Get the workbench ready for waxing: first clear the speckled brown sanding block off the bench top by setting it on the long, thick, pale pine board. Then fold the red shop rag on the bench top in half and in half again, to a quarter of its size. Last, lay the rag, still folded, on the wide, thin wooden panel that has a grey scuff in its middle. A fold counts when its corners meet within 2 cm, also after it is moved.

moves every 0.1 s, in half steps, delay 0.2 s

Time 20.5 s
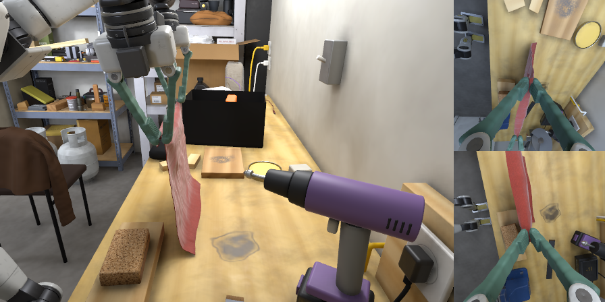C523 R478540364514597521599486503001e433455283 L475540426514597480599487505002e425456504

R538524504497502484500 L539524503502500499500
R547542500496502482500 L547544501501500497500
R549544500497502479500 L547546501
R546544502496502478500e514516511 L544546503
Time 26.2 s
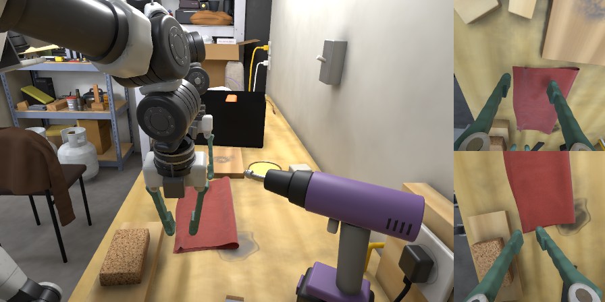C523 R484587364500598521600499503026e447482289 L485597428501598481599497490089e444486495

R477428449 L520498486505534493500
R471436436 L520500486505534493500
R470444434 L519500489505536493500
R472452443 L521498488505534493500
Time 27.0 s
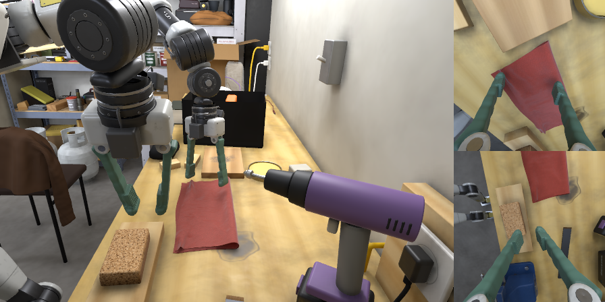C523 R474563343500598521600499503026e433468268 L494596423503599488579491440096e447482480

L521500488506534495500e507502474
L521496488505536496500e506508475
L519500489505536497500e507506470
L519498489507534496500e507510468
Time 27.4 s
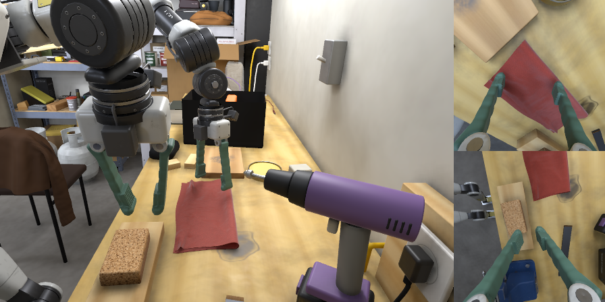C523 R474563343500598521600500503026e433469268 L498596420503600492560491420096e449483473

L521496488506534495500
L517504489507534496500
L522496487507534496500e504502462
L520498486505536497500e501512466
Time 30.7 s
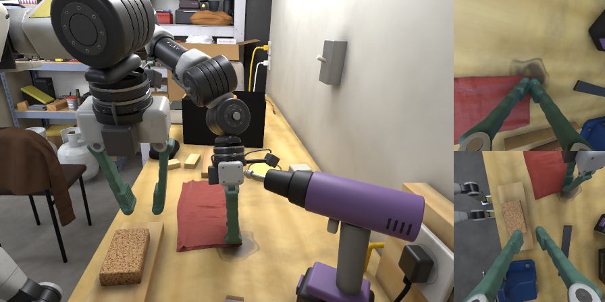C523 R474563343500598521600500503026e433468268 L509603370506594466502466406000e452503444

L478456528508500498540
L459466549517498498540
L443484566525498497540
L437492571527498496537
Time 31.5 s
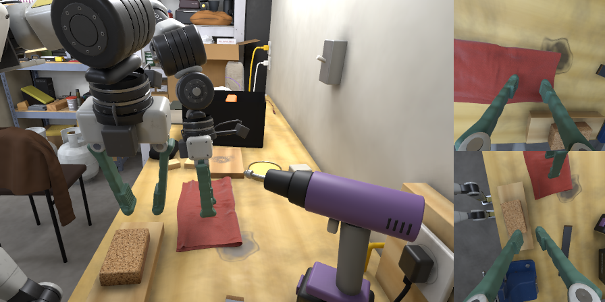C523 R474563343500598521600500503026e433468268 L493593390512599490503489401046e451485457

L481496525511498499500
L490500512
hold
hold
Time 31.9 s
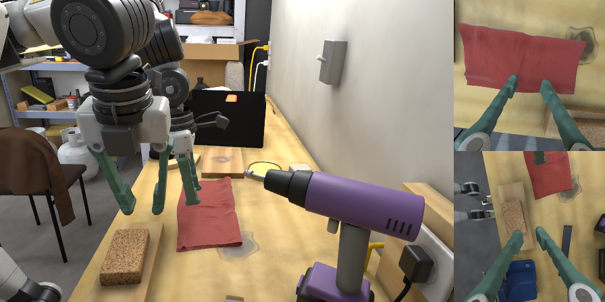C523 R474563343500598521600500503026e433468268 L486592398514599500503500400046e450482458

hold
L499500503500496500478
L499502507498492501500
L499502512496484502500
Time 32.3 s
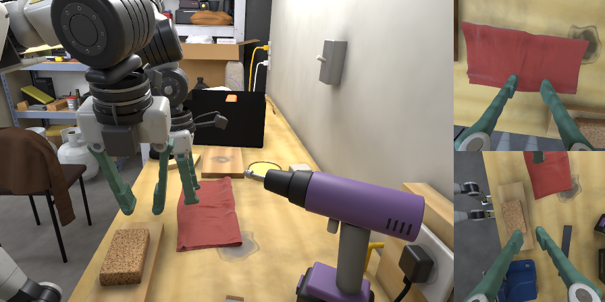C523 R474563343500598521600500503026e433468268 L486592398514599501504500400046e450482458

L497502517495474503500
L497502521495468503500
L497504526495466503500
L497504526495466504500
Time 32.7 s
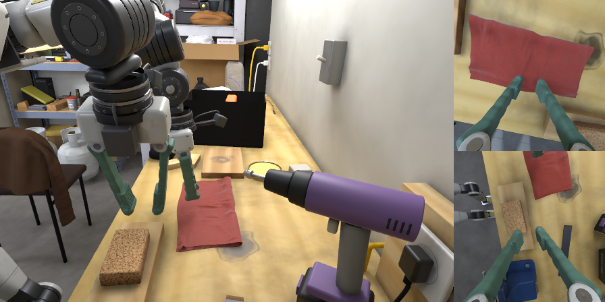C523 R474563343500598521600500503026e433468268 L485592401513599500519497402024e450484463

L496504524494466505500
L496504524493466504500
L496504524495466504500
L496502524495466504500
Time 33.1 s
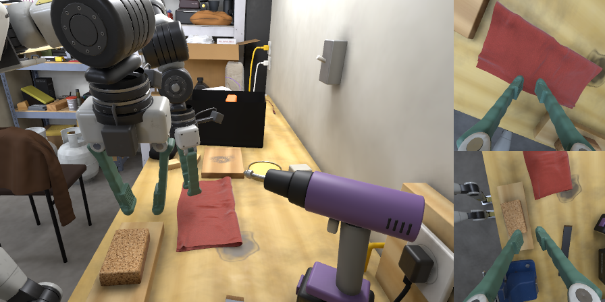C523 R474563343500598521600500503026e433468268 L485593406510599498544494411024e450487470

L496502524495466504500e497502526
L497504526495466504500
L497504526497466504500
L498502523497466504500
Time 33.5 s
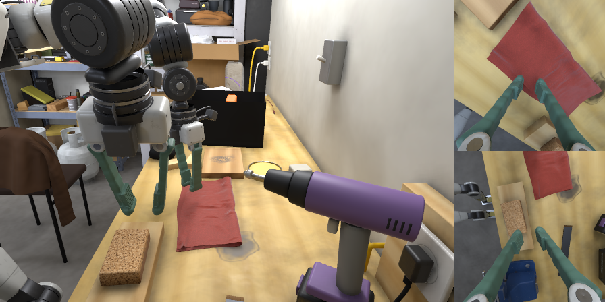C523 R474563343500598521600500503026e433468268 L484594412508600497567493426024e450489476

L496504524495466504500
L496504524495466504500
L497504526498466505500
L497502526498466505500
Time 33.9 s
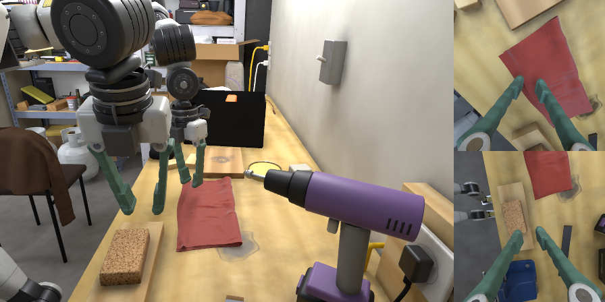C523 R474563343500598521600500503026e433468268 L483595417506600496584493446024e449491482

L496502524496466506500
L496504524496466506500e494502523
L496504524498466505500e494492516
L496502524497466504500e494486519
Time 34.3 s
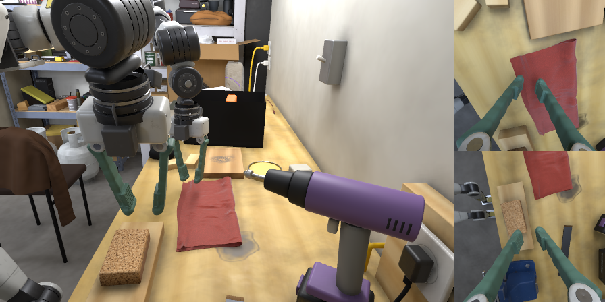C523 R474563343500598521600500503026e433468268 L482595423503600494595496470024e448493487

L496506524497466504500
L499518521498470505500
L498532514500478504500
L500532509
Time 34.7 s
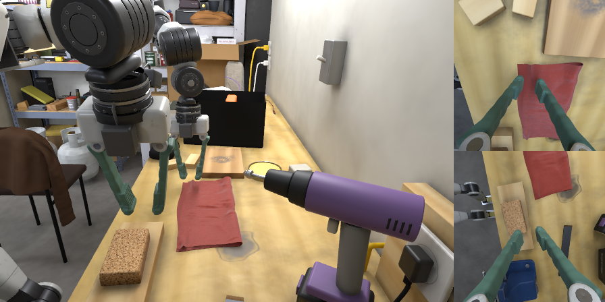C523 R474563343500598521600500503026e433468268 L482597428501600493600499496024e446493492

L499526503500498500489
L500516500
L500506500500500500477
L500502500
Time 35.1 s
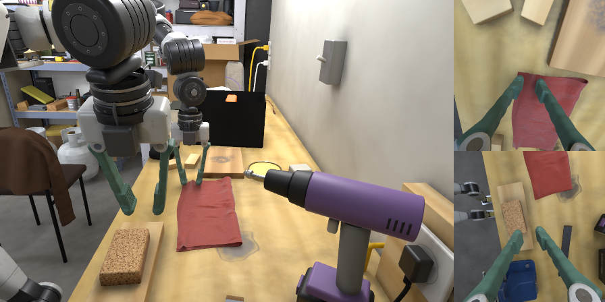C523 R474563343500598521600500503026e433468268 L481603430500600493600501504019e447497492

L500502500
hold
hold
L496498500
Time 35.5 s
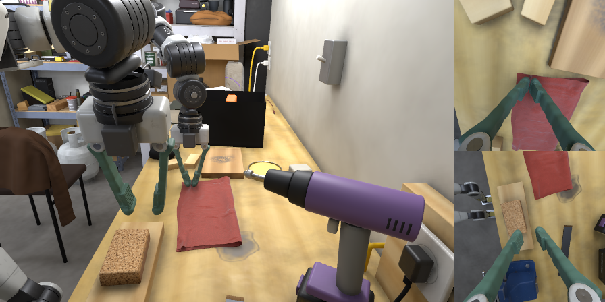C523 R474563343500598521600500503026e433468268 L482604430500600493600500504001e447497492

L491498500
L488498499
L488498499
L488498499
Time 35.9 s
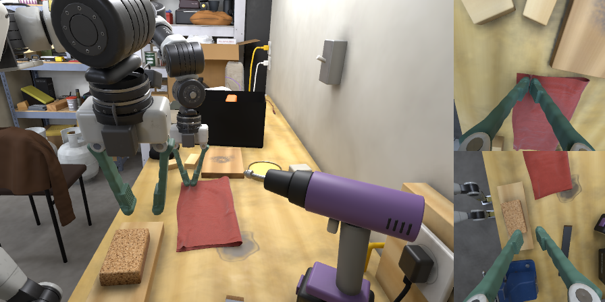C523 R474563343500598521600500503026e433468268 L480603430500600493600500504001e446497493

L490498498
hold
hold
hold
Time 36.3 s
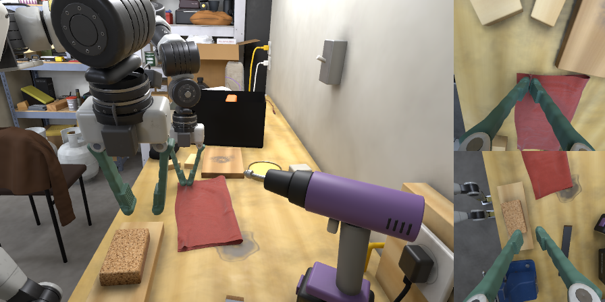C523 R474563343500598521600500503026e433468268 L478603430500600493600500504001e446497493

R501504511500500500473
R500510527
R500520549503500501500
R498530568504498500500
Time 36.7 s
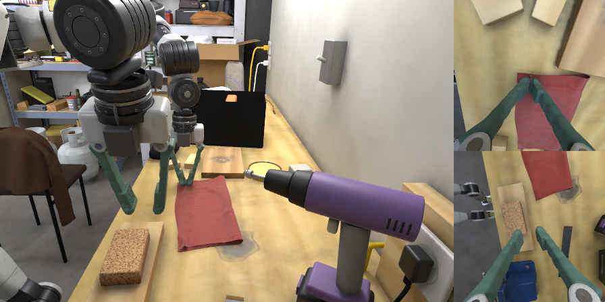C523 R474564345500598521600500503023e434469270 L478603429500600493600500504001e446497493

R498536583506498499500e533522549
R497538590506498499500e534526557
R497540593506498499500e533528559
R497540595508500498500e530528561
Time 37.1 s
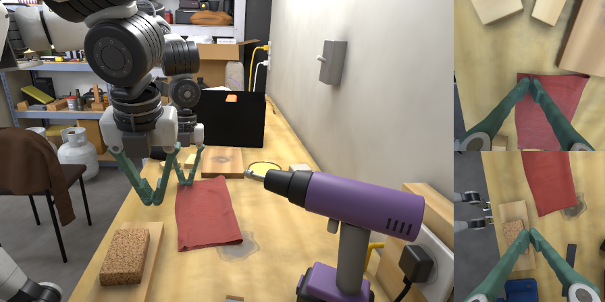C523 R473572363499597525600500504000e442474281 L478603429500600493600500504001e446497493

R499538594508500498500e528534562
R497540593506498499500e527536565
R497540593506498499500e523534569
R497538593507498496500
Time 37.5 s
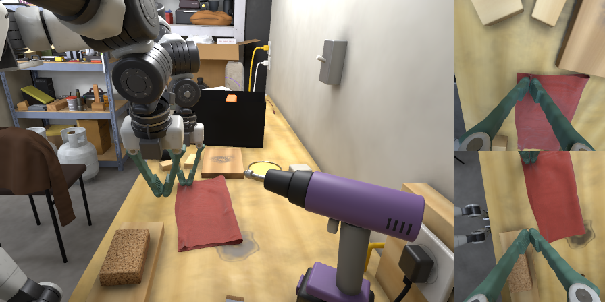C523 R473580384499596529600499505000e448481296 L478603429500600493600500504001e446497493

R497538593507500496500
R497540589506500499500
R497544580506498499500
R498548568e503540556
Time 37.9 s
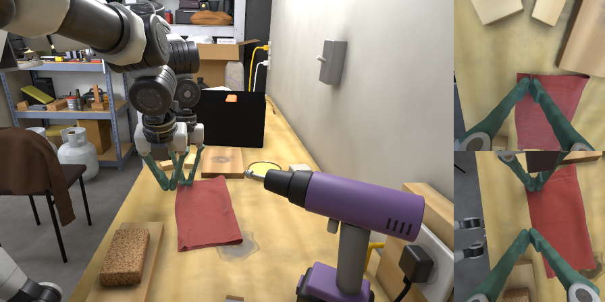C523 R472589404499594533600499506000e452490312 L478603429500600493600500504001e446497493

R500550545504500498500e502534541
R501546524e502532521
R500538509e501524511
R501526506
